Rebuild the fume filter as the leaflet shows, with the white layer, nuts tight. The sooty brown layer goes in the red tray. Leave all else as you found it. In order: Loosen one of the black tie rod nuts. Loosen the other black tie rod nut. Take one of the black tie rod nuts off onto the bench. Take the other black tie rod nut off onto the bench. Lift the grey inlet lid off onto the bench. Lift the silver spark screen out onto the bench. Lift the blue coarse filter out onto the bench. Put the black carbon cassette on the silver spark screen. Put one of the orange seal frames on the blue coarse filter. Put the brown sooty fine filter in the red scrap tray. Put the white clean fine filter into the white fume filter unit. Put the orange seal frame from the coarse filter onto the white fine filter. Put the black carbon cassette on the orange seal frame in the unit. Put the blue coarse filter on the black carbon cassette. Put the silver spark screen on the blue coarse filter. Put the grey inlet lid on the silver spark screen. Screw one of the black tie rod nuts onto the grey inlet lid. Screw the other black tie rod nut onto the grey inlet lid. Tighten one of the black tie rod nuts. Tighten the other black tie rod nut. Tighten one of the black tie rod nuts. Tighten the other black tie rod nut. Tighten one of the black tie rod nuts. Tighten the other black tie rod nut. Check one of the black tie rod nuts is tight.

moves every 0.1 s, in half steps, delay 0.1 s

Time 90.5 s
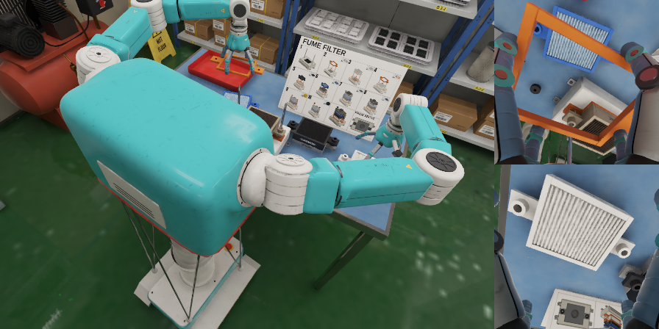C552 R624680404500600500438500578126t500414614i586500614m500586614r413500614e604616335 L500661491500600499560501580110t500562625i573500623m500439624r428500622e428609481

L499612498502488499500
L500610500501488502500
L500598500501488502500
L499588498500490500500
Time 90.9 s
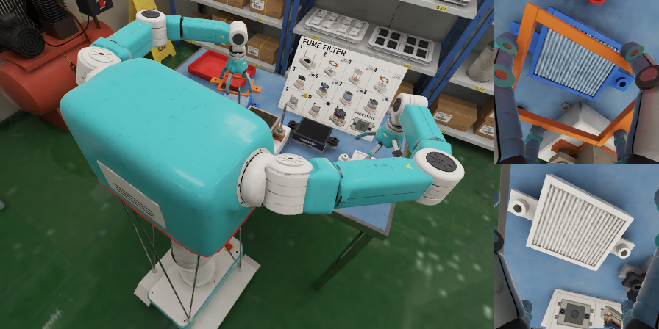C552 R624680404500600500438500578126t500414614i586500614m500586614r413500614e604616335 L500685491499600500553501585110t500562625i573500623m500439624r428500622e428621481

L499568498
L497554499
L499534498
L499522498502500499500
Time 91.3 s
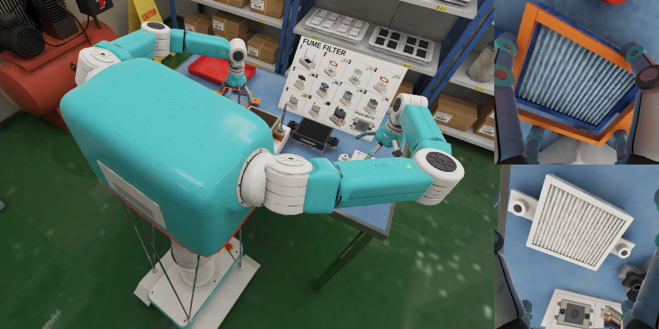C552 R624680404500600500438500578126t500414614i586500614m500586614r413500614e604616335 L500700491500600499550501587110t500562625i573500623m500439624r428500622e430629479

hold
L499500498
hold
Lt500487502i468499506r535499505
Lt500490501i476499505m500522501r526499505
Lt500497501i492500503m500507502r509500503
L499498498500498500500t500501500i501500500m500499500r499500500
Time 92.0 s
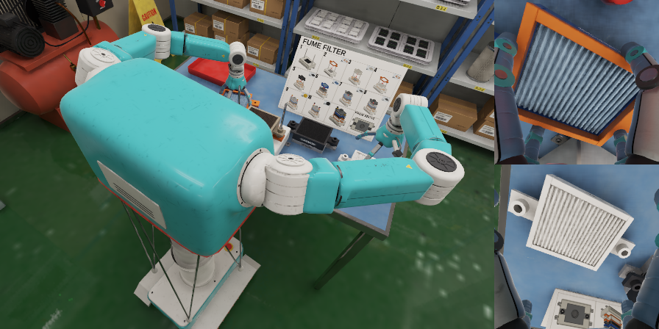C552 R624680403500600500438500578126t500414614i586500614m500586614r413500614e604616335 L500702491500600500550500587110t500562625i573500622m500438624r428500622e430631478

L499498498500500500500t500502500i502500499m500498500r498500500
Lt500503500i503500498m500497500r497500499
Lt500504500i503500498m500496500r497500499
L499496498t500514495i511500493m500483495r490500494
